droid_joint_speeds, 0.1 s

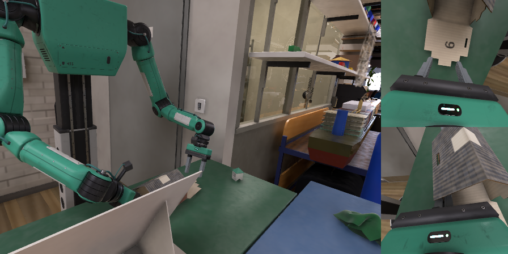R joints 14 8 -33 66 -107 69 86, 467 31 35, -18 80 -57, 98 20 -2, 1. L joints -1 24 -7 91 43 -81 -74, 468 308 53, 8 -33 -94, -98 -20 -1, 60. Torso joints 892. Base. Camera 1081 -341 488, -69 69 -24, 69 72 7

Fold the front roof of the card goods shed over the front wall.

[0.00, 0.00, 0.00, 0.00, 0.00, 0.00, 0.00, 1.00, -0.01, -0.01, -0.01, -0.06, 0.00, 0.06, -0.04, 0.45, 0.000, 0.000, 0.000, 0.00]
